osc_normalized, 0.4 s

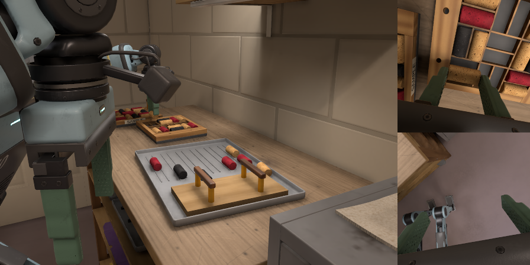R 403 -364 192, 0 0 -100, 0 -100 0, 110. L 365 568 77, 0 0 -100, 42 -91 0, 48. Base. Camera 509 -666 369, 2 95 -30, 100 -3 -2

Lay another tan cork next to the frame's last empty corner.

[0.000, 0.000, 0.000, 0.000, 0.000, 0.000, -1.00, 0.001, -0.001, -0.137, 0.000, 0.000, 0.000, 0.20, 0.000, 0.000, 0.000]
